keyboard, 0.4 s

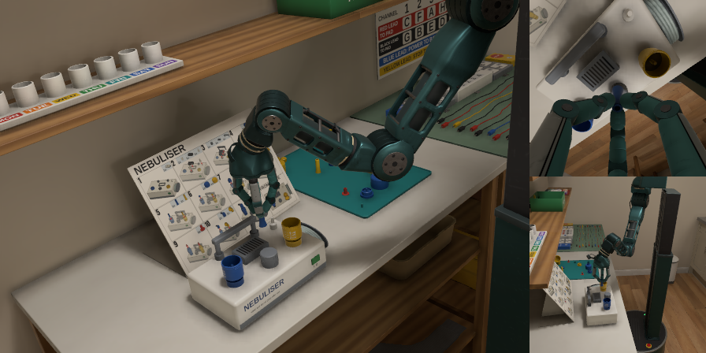R -92 626 1043, 3 100 1, 88 -2 -47, 8, tips 0 -13 153, 10 6 153, -11 6 152. Base. Camera 827, -6 47 88, 99 13 0

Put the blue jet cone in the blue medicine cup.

> a50 r3 s65 q10 j1 x8
